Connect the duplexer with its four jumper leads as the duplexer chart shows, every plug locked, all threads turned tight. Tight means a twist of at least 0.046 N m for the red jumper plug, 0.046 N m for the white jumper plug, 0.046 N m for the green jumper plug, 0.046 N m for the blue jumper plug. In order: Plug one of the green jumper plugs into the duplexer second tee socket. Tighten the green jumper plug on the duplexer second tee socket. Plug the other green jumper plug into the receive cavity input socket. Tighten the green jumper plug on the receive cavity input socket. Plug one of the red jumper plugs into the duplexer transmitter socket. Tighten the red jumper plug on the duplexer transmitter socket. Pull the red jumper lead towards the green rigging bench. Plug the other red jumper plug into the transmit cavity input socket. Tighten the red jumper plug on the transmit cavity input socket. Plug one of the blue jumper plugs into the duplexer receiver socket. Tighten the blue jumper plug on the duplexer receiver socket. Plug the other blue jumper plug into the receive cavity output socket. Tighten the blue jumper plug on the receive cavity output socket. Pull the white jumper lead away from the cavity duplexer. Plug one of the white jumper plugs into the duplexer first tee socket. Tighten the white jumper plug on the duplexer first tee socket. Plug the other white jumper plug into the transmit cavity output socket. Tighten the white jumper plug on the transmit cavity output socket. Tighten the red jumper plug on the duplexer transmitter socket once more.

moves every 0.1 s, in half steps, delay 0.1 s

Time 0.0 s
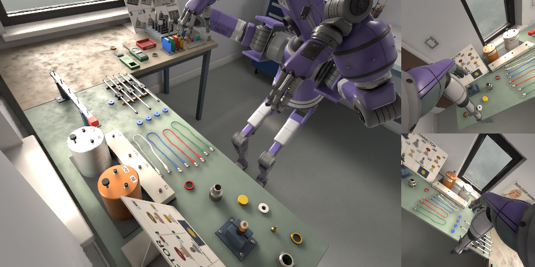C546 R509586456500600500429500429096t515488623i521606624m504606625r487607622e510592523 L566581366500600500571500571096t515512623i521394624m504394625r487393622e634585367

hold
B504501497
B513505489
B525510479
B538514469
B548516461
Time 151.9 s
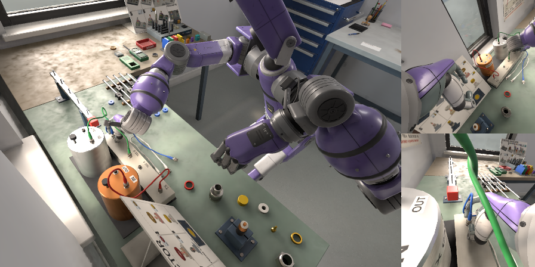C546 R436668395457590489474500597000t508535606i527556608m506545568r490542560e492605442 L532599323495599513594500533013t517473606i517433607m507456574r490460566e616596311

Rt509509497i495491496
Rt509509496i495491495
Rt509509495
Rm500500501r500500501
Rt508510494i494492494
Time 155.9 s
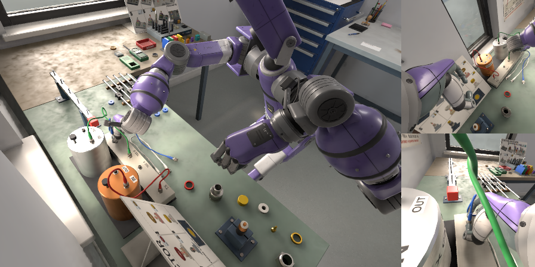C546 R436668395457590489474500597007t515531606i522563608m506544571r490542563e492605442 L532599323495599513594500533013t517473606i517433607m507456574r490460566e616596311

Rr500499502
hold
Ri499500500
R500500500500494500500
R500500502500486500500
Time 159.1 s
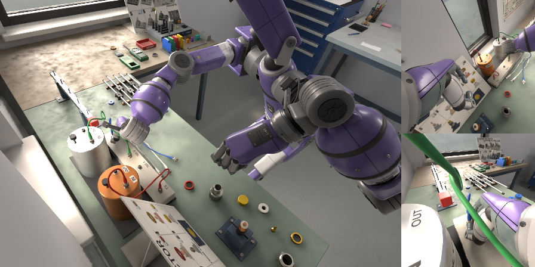C546 R436667395444583499499500600002t513534606i518558609m507545563r490542557e496610433 L532599323495599513594500533013t517473606i517433607m507456574r490460566e616596311

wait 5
R500504502t506514493i503486490m500500501r500500501
Rt505505498i501496496m500499505r500499505
R500502502t504496500i499506498m500500506
Rt503494502i498509499m500498508r500497507
Rt503492502i498509499m500500507r500498507
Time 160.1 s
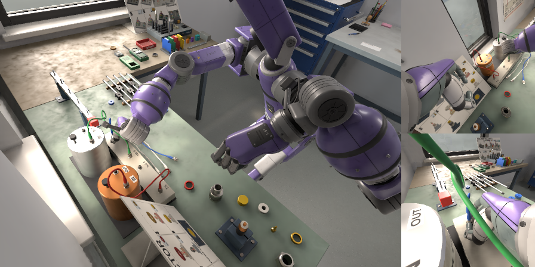C546 R436668395444583499499500600003t515534605i519559608m507544567r490542560e496610433 L532599323495599513594500533013t517473606i517433607m507456574r490460566e616597311

Rt502493502i499505500r500499505
Rt501498499i500501500
R502500500t500501499
R510494500500496500500
R520488502500490498500
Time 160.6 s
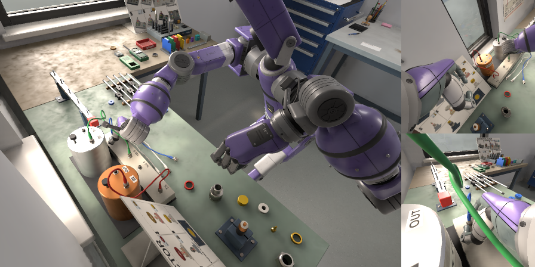C546 R436667396444583499499500600014t518527606i517567607m507544574r490540566e495609434 L532599323495599513594500533013t517473606i517433607m507456574r490460566e616596311

R528482505501490496500
R531478506501492492500
R537474507501494486500
R545470508502496480500
R554468506503500474500e497464514
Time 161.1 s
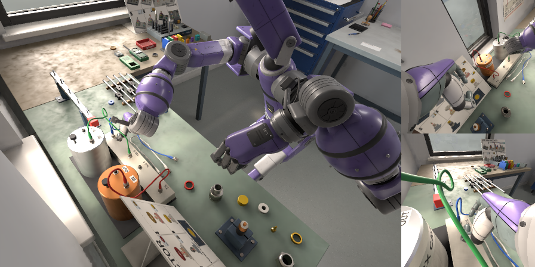C546 R444662397449586495491500600013t518527606i517567607m507544574r490540566e492603441 L532599323495599513594500533013t517473606i517433607m507456574r490460566e616596311

R563468501504504468500e507454497
R574470495503510462500e513454484
R581476489504516458500e519460473
R585494479502520458500e523480464 Le498502500
R583512471500522457500e521506463
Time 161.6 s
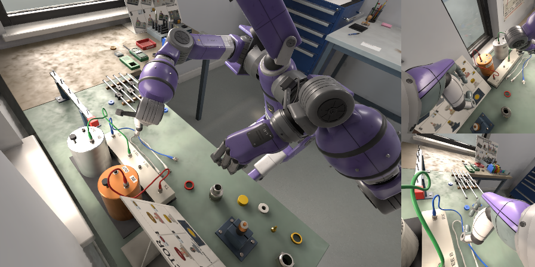C546 R463655396477597499498500600013t518527606i517567607m507544574r490540566e494592440 L532599323495599513594500533013t517473606i517433607m507456574r490460566e616597311

R579528468497522459500e515528462
R576534465497522461500e514542470
R570536464496520467500e511552474
R567540466494520468500
R561538469493518470500
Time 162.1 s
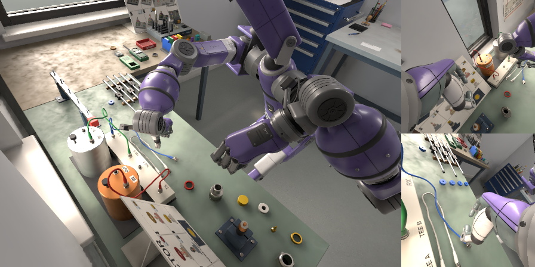C546 R488663386515599497520500598013t518527606i517567607m507544574r490540566e499602430 L532599323495599513594500533013t517473606i517433607m507456574r490460566e616596311

R556534472493516472500
R542524479495512481500
R527516487496510487500
R514510492498506491500
R507504497
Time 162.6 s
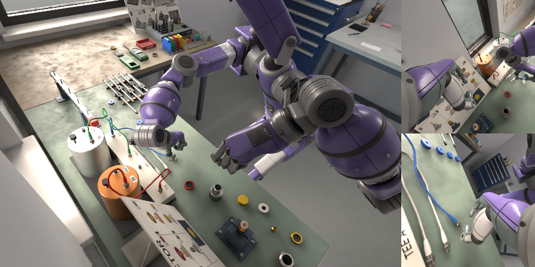C546 R500669380532594490531500595013t518527606i517567607m507544574r490540566e500609427 L532599323495599513594500533013t517473606i517433607m507456574r490460566e616597311

hold
R500500500498500500500
hold
hold
hold
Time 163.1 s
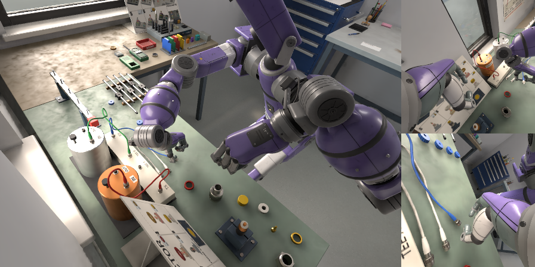C546 R501670379534593488532500595013t518527606i517567607m507544574r490540566e500610427 L532599323495599513594500533013t517473606i517433607m507456574r490460566e616597311

R502514498500502500500
R503526494502504500500
R503536494502504500500
R501536496500504500500
R492528501500504500500
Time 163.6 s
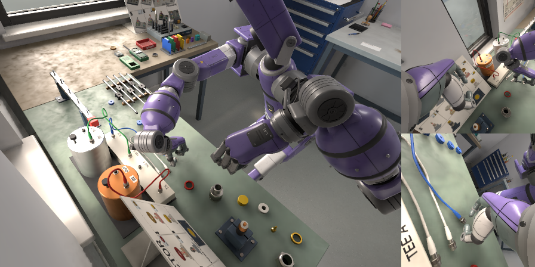C546 R501677379534593488535499594013t518527606i517567607m507544574r490540566e502614426 L532599323495599513594500533013t517473606i517433607m507456574r490460566e616597311

R483514505
R487508504
R493504503
R496502501
hold
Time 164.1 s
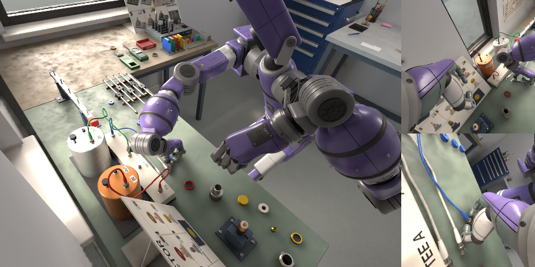C546 R499679379534593488536499593013t518527606i517567607m507544574r490540566e502616425 L532599323495599513594500533013t517473606i517433607m507456574r490460566e616596311

hold
Ri500499501
hold
hold
hold
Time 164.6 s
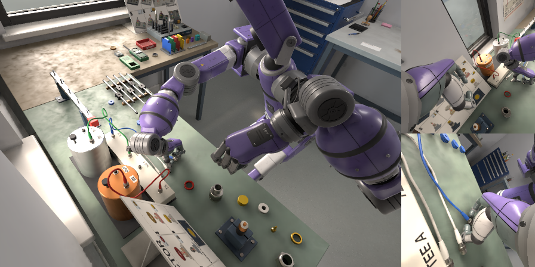C546 R498679380533593488536499593012t518528606i517566607m507544574r490540566e502616425 L532599323495599513594500533013t517473606i517433607m507456574r490460566e616597311

Ri500500501
R500504498t500505500i501495500
R502502498
hold
Ri500496501
Rt500501500i500496501
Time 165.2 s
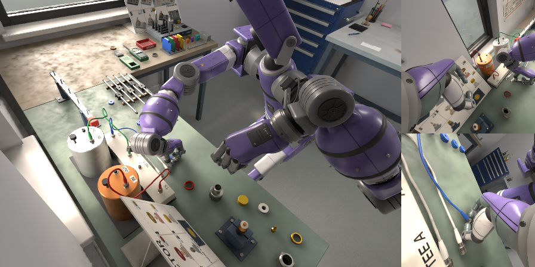C546 R499679379533593488536499593006t518532606i518562607m507544574r490540566e502615425 L532599323495599513594500533013t517473606i517433607m507456574r490460566e616597311

Rt500501500i500496501
R500504498t500498500i500499500
R500504498t501505497i501495497m500500499r500500498
Rt501512494i502489494m500500497r500500497
R500502500t502516492i503486492
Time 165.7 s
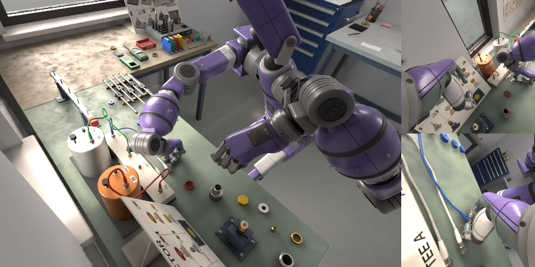C546 R499679379533593488536499593003t518533606i518558607m507544573r490540565e503616425 L532599323495599513594500533013t517473606i517433607m507456574r490460566e616597311

Rm500500497r500500497
Rt502515493i503485492m500500497r500500497
Rm500500497
R500492500501500506500m500500497r500500497
R500476502505498517500i503485491m500500497e490484508
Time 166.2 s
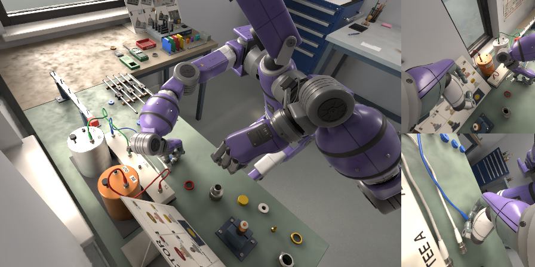C546 R499679379533593488536499593001t518535605i519558607m507544569r490540561e502615425 L532599323495599513594500533013t517473606i517433607m507456574r490460566e616597311

R492462509508492524500t502513493i503486492m500500497r500501497e488474510
R480458519508484524500t501509496i502490495m500500497r500501497
R473458527507476520500t500506497i501493496m500500497
R467460535505470517500r500501498
R464460538503466519500m500501498e482440531
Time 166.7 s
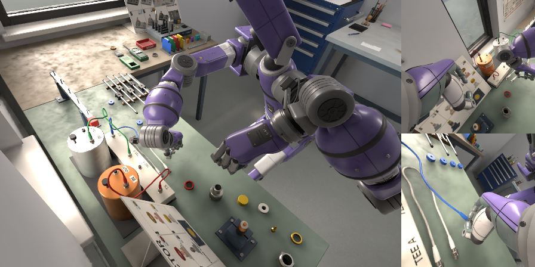C546 R493669384515599497522500597001t518534606i518558608m507544564r490541557e498605430 L532599323495599513594500533013t517473606i517433607m507456574r490460566e616597311

R460458539501466518500i502492495r500502499e486424530
R455456543501464518500t501507497e488422534
R451452544500460520500t501509496i502491495
R445450543498456522500t502511495i502489494
R440450540496452524500t502512494i502488492
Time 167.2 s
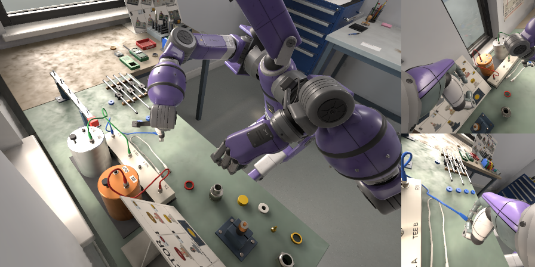C546 R482658395498600499491501600002t517534606i519558608m507545562r490543555e495589439 L532599323495599513594500533013t517473606i517433607m507456574r490460566e616597311

R439454533494454523500t502514493i502486491
R434454528492454523500t502515492i502485490
R431456524490452521500t502513493i502486491
R427456521486450520500t502514492
R428458517484452519500t502515492i504485490e489492594
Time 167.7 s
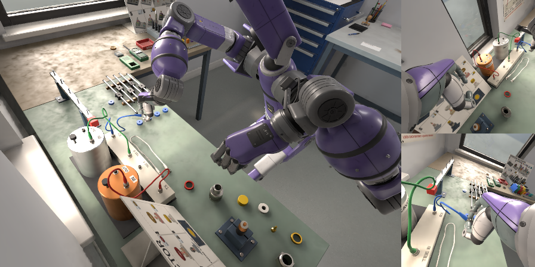C546 R462644404479597485444501583002t518535606i518557608m507545562r490543555e492576464 L532599323495599513594500533013t517473606i517433607m507456574r490460566e616597311

R426460513483452517500i503485490e483520601
R425464508481450515500e485536601
R426466505481452515500
R429468497479450512500
R435470490478450510500
